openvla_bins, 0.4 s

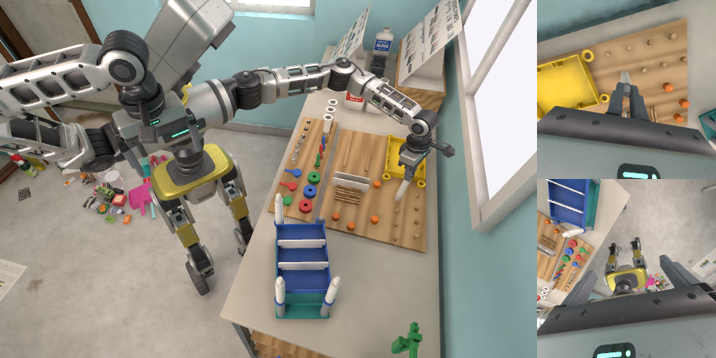R -198 -44 593, 4 62 78, -85 43 -30, 110. L 464 -11 981, 14 70 70, -71 56 -41, 12. Base. Camera 929, -4 -62 -78

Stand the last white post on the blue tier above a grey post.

128 128 128 128 128 128 255 107 108 85 128 129 130 1 128 128 128
